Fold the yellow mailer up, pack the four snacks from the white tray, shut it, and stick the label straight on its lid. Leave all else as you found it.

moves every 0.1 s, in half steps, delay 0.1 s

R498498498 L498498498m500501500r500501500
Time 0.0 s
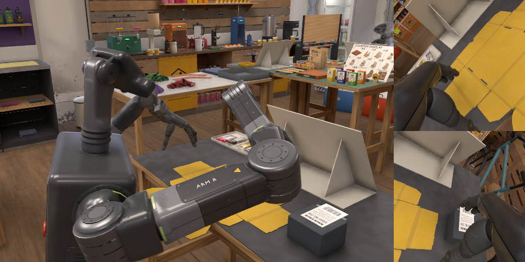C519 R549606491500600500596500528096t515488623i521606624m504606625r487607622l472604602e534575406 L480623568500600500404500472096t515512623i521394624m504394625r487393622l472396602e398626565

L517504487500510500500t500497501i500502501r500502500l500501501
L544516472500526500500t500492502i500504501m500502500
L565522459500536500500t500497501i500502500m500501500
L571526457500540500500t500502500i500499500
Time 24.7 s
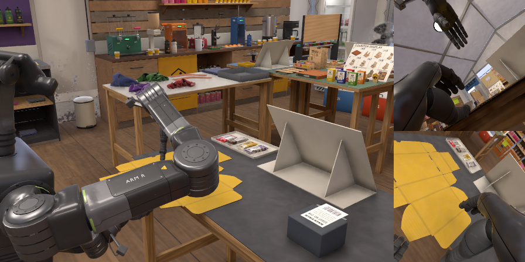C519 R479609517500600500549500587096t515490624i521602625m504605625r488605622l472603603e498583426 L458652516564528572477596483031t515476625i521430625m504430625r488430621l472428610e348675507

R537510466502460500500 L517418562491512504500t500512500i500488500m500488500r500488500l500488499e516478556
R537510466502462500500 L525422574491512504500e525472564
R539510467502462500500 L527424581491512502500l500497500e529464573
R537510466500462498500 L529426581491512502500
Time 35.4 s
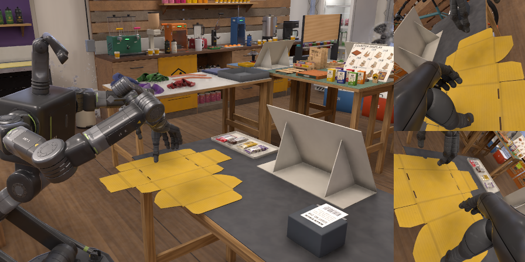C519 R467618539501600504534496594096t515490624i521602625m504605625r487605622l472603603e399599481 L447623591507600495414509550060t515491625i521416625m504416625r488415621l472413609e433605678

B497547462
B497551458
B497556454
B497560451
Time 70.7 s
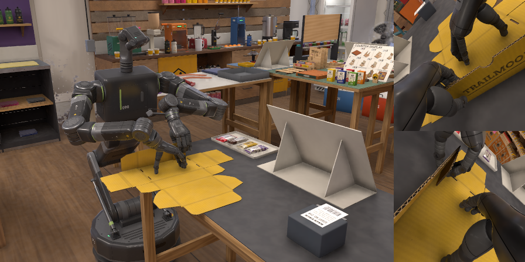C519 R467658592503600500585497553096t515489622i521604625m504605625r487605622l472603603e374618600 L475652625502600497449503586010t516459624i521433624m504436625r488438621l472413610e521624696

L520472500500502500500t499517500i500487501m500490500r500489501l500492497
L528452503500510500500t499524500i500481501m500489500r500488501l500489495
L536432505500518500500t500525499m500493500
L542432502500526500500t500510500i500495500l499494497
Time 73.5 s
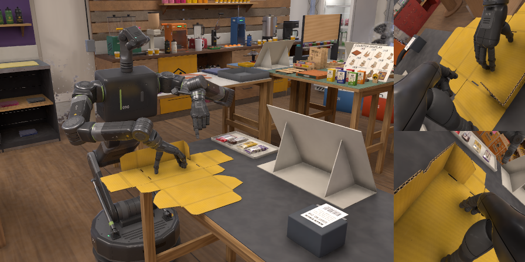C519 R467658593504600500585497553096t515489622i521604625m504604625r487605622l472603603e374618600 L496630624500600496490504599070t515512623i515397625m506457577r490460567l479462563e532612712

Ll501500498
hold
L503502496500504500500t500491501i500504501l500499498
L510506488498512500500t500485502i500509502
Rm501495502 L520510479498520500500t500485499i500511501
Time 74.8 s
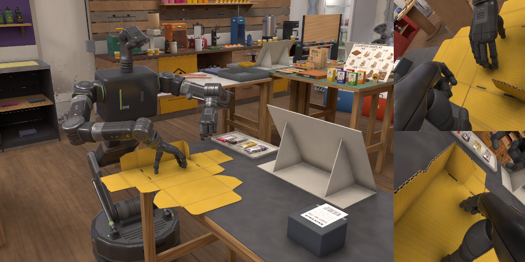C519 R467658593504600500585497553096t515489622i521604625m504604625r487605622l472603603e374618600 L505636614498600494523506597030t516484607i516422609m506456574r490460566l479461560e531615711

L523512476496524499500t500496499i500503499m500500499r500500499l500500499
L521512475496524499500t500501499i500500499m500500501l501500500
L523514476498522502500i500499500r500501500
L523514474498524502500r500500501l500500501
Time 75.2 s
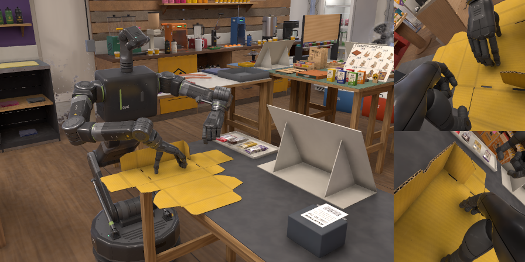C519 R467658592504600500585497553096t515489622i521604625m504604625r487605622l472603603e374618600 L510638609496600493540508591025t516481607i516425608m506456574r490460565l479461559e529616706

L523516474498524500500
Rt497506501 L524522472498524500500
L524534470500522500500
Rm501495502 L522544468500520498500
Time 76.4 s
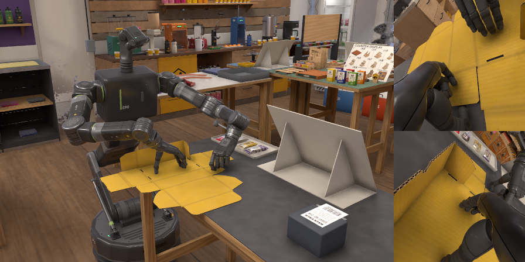C519 R467658592503600500585497553096t515489622i521604625m504605625r487605622l472603603e374618600 L519662595496600495563506577027t516482606i516424607m506456575r490460566l478461560e515619686

Rm501495502 L483504491
L485504491
L487504493500500502500
L489506494t502499500
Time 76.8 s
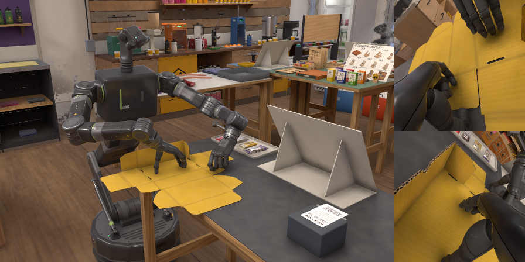C519 R467658593503600500585497553096t515489622i521604625m504604625r487605622l472603603e374618600 L518662594496600495563506577029t515484607i516424607m506456575r490460566l478461560e514619686

hold
Lt503498499
hold
Lt503497499
hold
Rt498506501 L491508496t503497499
Rm501496502 L493510497t503496499
L494504497492500509500e508508512
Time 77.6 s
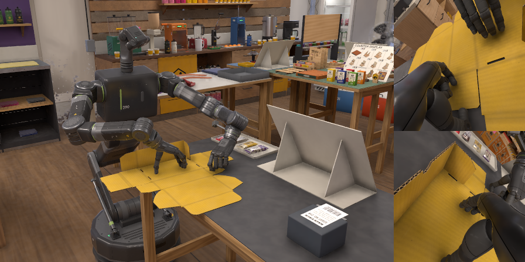C519 R467658593503600500585497553096t515488622i521604625m504604625r487605622l472603603e374618600 L518662594496600495563506577029t515484607i516423607m506456575r490460566l478461560e514619685

L494494499483500517500t503497499
L494490499474500521500
L494488499471500525500
Rm501496503 L494486501468500527500
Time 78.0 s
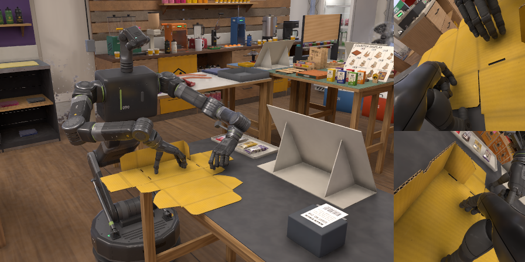C519 R467658593503600500585497553096t515489622i521604625m504604625r487605622l472603603e374618600 L518661594488598485562520576028t516483607i516423607m506456575r490460566l478461560e517622690

L494484499468500527500
L494482499468500527500
L494484499471500525500t502497498
Rm501496502 L490484498478500518500
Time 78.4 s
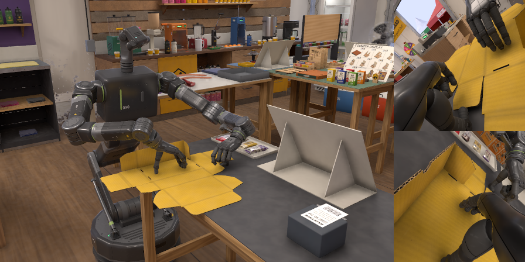C519 R467658593504600500585497553096t515489622i521604625m504604625r487605622l472603603e374618600 L518658594471589464556546569028t516483607i516423607m506456575r490460566l478461560e517630695

L487482495490500510500
L483478491495500505500
L480476488
L472472485502500500500
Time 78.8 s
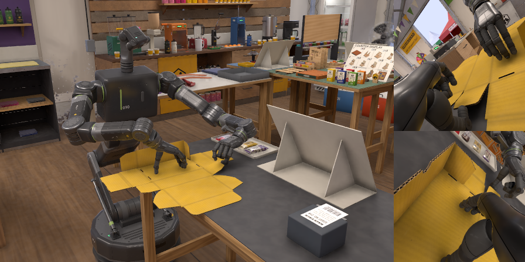C519 R467658593504600500585497553096t515489622i521604625m504604625r487605622l472603603e374618600 L518654594464582456552557564026t517481606i516423607m506456575r490460566l478461560e517632697

L465468479507500497500t501500500
Rm501497502 L460470476509500494500t501501500
L454476473512500490500t501502501
L447490468517500487500t501503501e495472475
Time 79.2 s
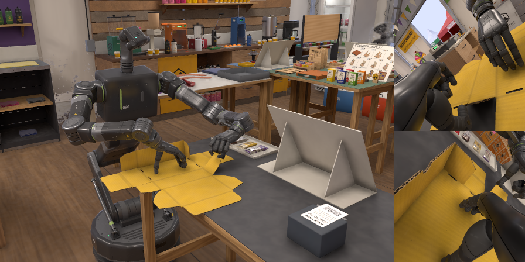C519 R467658593504600500585497553096t515489622i521604625m504604625r487605622l472603603e374618600 L514647591466585459553553566025t517480605i516423607m506456575r490460566l478461560e518629695

L440504462519500485500
L436518461519500485500t501504501
L438526462516500489500t500506502
L446528465512500490500t499506501
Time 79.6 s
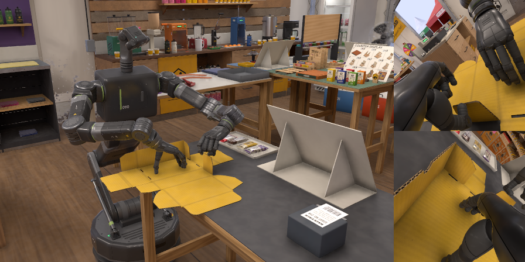C519 R467658593504600500585497553096t514489622i521604625m503605625r487605622l472603603e374618600 L503644585476592470558539571024t518479605i516423607m506456575r490460566l478461560e515623688

L449518468512500488500
Rm501496501 L454530473515500487500t499501500
L460540474517500485500
L469552480519500485500
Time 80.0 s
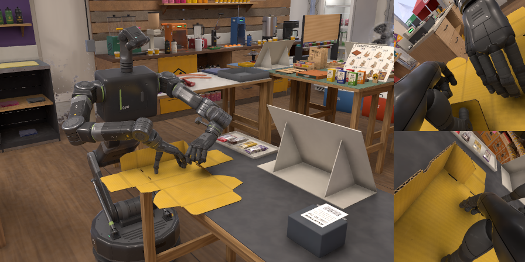C519 R467658592504600500585497553096t515489622i521604625m504605625r487605622l472603603e374618600 L493651579483596480561526575030t517484607i516423607m506456575r490460566l478461560e509620680

L476556485519500485500t500499499
L485544493512500488500
L494522497t500499500
Rm502495503
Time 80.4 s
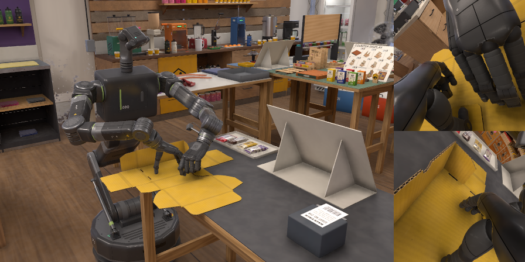C519 R467658593503600500585498553096t515489622i521604625m504605625r487605622l472603603e374618600 L488659576493599491563511577029t516483607i516423607m506456575r490460566l478461560e501617673

hold
Rt499505501
hold
hold
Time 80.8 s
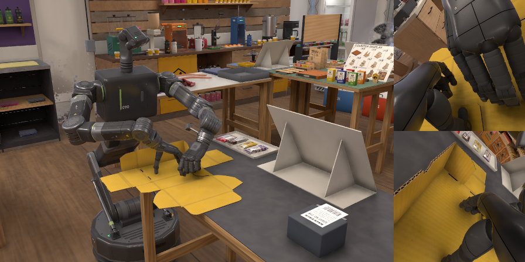C519 R467658593504600500585497553096t514489622i521604625m504605625r487605622l472603603e374618600 L488659577495600492563510577028t516483607i516423607m506456575r490460566l478461560e501617673

L496518497
L506492503497500506500
L520454512492500509500t501499500
Rt499505501 L541422522488500510500e552484536
L555414533488500510500
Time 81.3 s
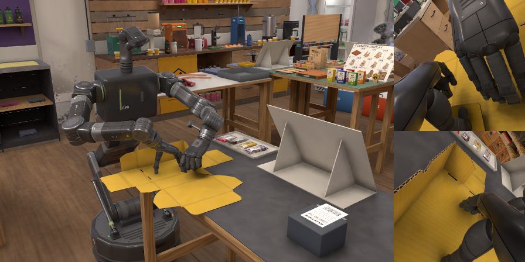C519 R467658592503600500585497553096t515489622i521604625m505605625r487605622l472603603e374618600 L491653578491599489563514577028t516483607i516423607m506456575r490460566l478461560e503618675

L564426541492500509500
L571438544
L555460533
Rm501494502 L526484515
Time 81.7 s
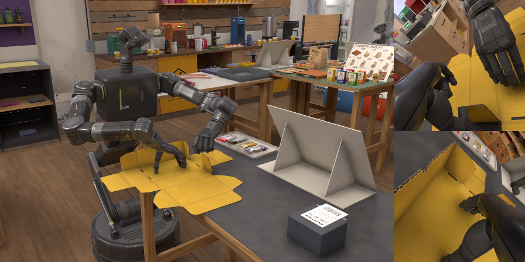C519 R467658592503600500585497553096t515489622i521604625m505605625r487605622l472603603e374618600 L504639586487598484562521576028t516482607i516423607m506456575r490460566l478461560e514613683

hold
hold
hold
hold
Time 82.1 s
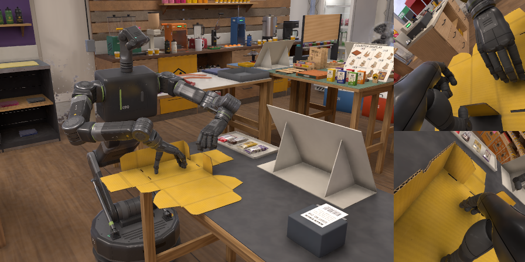C519 R467658592503600500585497553096t515489622i521604625m504605625r487605622l472603603e374618600 L505638586487598484562521576028t516482607i516423607m506456575r490460566l478461560e515612684

hold
hold
hold
Rt498505501
hold
Rm500494502
hold
hold
hold
hold
Rt498505501
Rm501495502
hold
hold
hold
hold
hold
Rt497505501
hold
hold
hold
Rt497506501
Rm501496502
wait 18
Rt498505501
Rm501495502
hold
hold
hold
hold
hold
L514502543500508498500
L527502584503516496500
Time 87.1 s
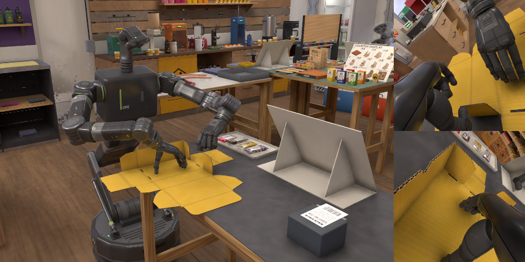C519 R467658593503600500585497553096t515489622i521604625m504604625r487605622l472603603e374618600 L505638586487598484562521576028t516482607i516423607m506456575r490460566l478461560e515612684

L536504609505520497500e554518581
L534504608504520499500e548512580
L534506608504520499500
L533506606505520497500
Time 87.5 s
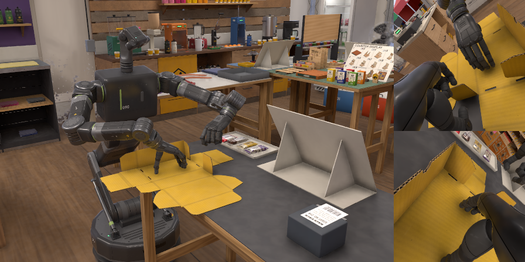C519 R467658593503600500585497553096t515489622i521604625m504604625r487605622l472603603e374618600 L511639606488598488571517568028t516482607i516423607m506456575r490460566l478461560e525616699

L531512593505518497500
L530522577507514495500
L529540552507510495500
Rm501496503 L525560531507504493500
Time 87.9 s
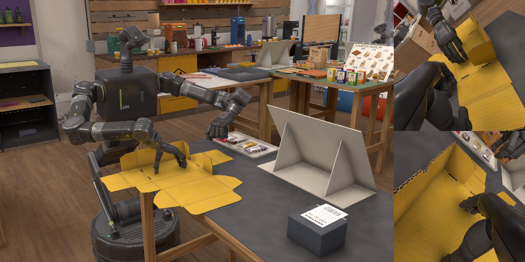C519 R467658593503600500585497553096t515489622i521604625m504604625r487605622l472603603e374618600 L518642625490599491579513560028t516482607i516423607m506456575r490460566l478461560e530618713

L521584516508502491500
L517594509508500491500
L509574504503500496500e495520507
L502542500500500502500
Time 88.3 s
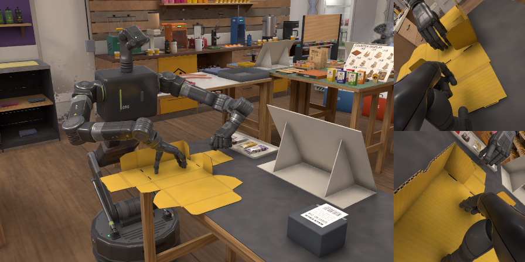C519 R467658593504600500585497553096t515489622i521604625m504604626r487605622l472603603e374618600 L523657630495600497581506559028t516482607i516423607m506456575r490460566l478461560e530623716

L496516497
L489506494
L485506491
Rm502496502 L485506491
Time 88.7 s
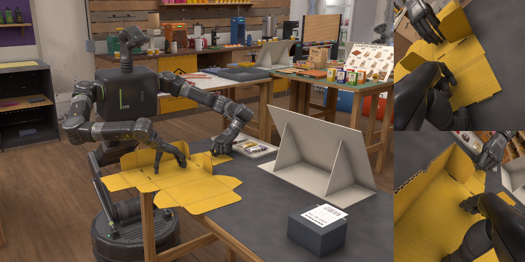C519 R467658593504600500585497553096t515489622i521604625m504604626r487605622l472603603e374618600 L523662630494600496581507559027t516482606i516423607m506456575r490460566l478461560e529625717

L487506493
Lt500499499
hold
Rm501497501 Lt500498499
hold
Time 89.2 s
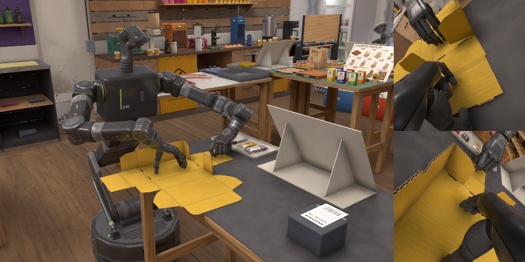C519 R467658593504600500585497553096t515488622i521604625m504604626r487605622l472603603e374618600 L522662630495600496581506559029t516484607i516423607m506456575r490460566l478461560e529625716

Lt500497499
hold
Rm502497502
L491508494
L493510497t501496499
L494504497494500509500t500496499
L496494497486500520500
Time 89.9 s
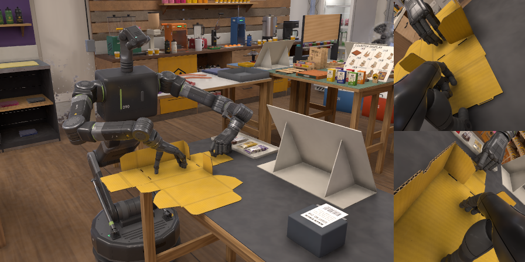C519 R467658593503600500585497553096t515488622i521604625m504604625r487605622l472603603e374618600 L522662630495600496581506559029t516484607i516423607m506456575r490460566l478461560e529625716

L496488497480500529500
Rm502498503 L496486497478502532500
L496484497477502534500t500497498
L496484497476500532500
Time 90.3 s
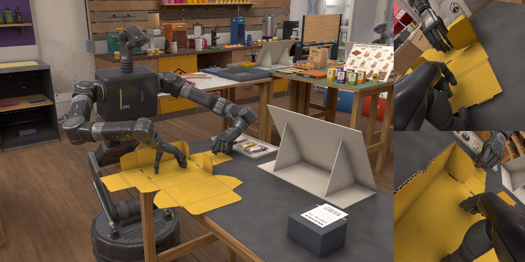C519 R467658593503600500585497553096t515489622i521604625m504604625r487605622l472603603e374618600 L523660630478596485578526557028t516483607i516423607m506456575r490460566l478461560e529628719

L496482497476500532500
Rm501498502 L494482497478500530500t500497498
L491480496485502524500
L487480493491502513500
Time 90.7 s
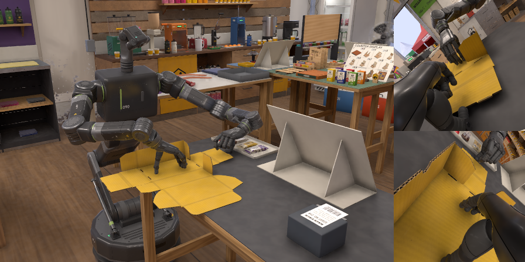C519 R467658592504600500585497553096t515489622i521604625m504604626r487605622l472603603e374618600 L523657630459586470569551551028t517482606i516423607m506456575r490460566l478461560e527633721

L482476488t500498499
L478472488e504494501
L474470485e506492499
L473474483502500500500
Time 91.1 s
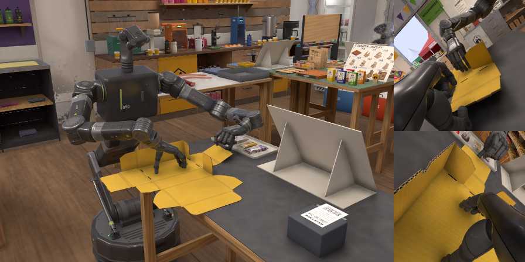C519 R467658593504600500585497553096t515489622i521604625m504604626r487605622l472603603e374618600 L522651630455583467567556548027t516481606i516423607m506456575r490460566l478461560e527633721

Rm501498501 L485480491508502491500t500499500
L506488501516502479500t500501500
L515502507519500475500
Rm501498502 L511516506517500477500t500502500
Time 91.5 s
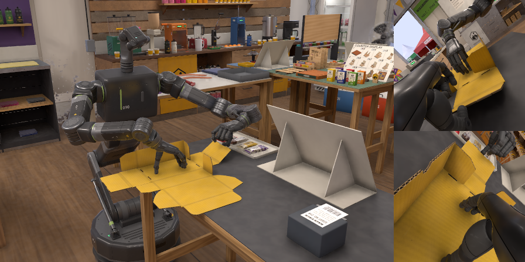C519 R467658593503600500585497553096t515489622i521604625m504604625r487605622l472603603e374618600 L521647629461588472571548551026t516480606i516423607m506456575r490460566l478461560e529629721

L506528503514500480500t500502501
L504532501514500480500
Rt499505501 L502538500516500479500
L500546498517500475500
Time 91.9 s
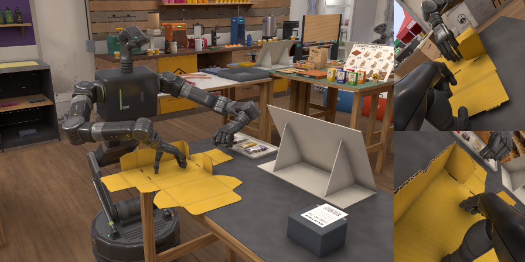C519 R467658592503600500585497553096t515489622i521604625m504605625r487605622l472603603e374618600 L523653630475595482577531556028t516482607i516423607m506456575r490460566l478461560e530626720

L500538498514500480500
hold
hold
hold
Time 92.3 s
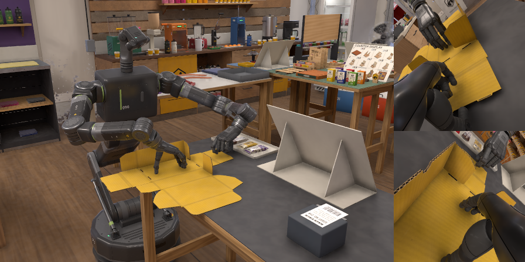C519 R467658592503600500585497553096t515489622i521604625m504605625r487605622l472603603e374618600 L524660631487599491580516558028t516483607i516423607m506456575r490460566l478461560e530626718

hold
hold
Rm501497502
hold
hold
hold
hold
hold
hold
hold
hold
hold
Rm500497502
hold
hold
hold
hold
Rm501497502
hold
hold
hold
hold
hold
hold
hold
hold
hold
Rm501496502
hold
Rt499505501
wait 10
Rm501496503
hold
hold
hold
hold
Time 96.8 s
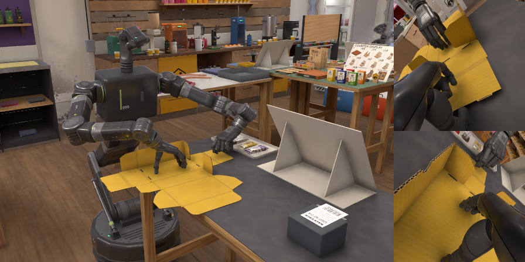C519 R467658592504600500585497553096t515489622i521604625m504604626r487605622l472603603e374618600 L524660631487599491580516558028t516483607i516423607m506456575r490460566l478461560e530626718

Rm501497502
hold
hold
Rm501497501
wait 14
Rm501497503
hold
L498508500503500496500
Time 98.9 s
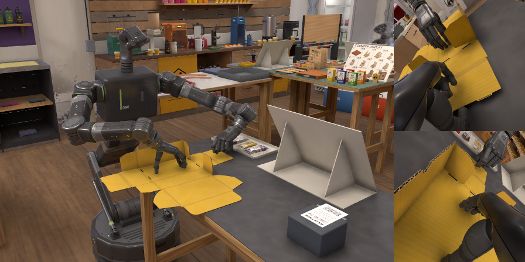C519 R467658592503600500585497553096t515489622i521604625m504605625r487605622l472603603e374618600 L524660631487599491580516558028t516483607i516423607m506456575r490460566l478461560e530626718

L496518497503500494500
L493516495503500494500
L491508494
Rm501497502 L489504494
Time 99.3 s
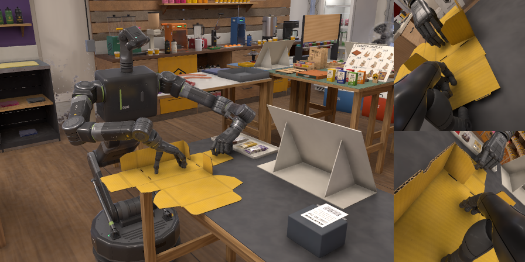C519 R467658592504600500585497553096t515489622i521604625m504604626r487605622l472603603e374618600 L523662630490599493580512558028t516483607i516423607m506456575r490460566l478461560e530626718

L489504494
L491504494
Rm501497501
Lt500499499
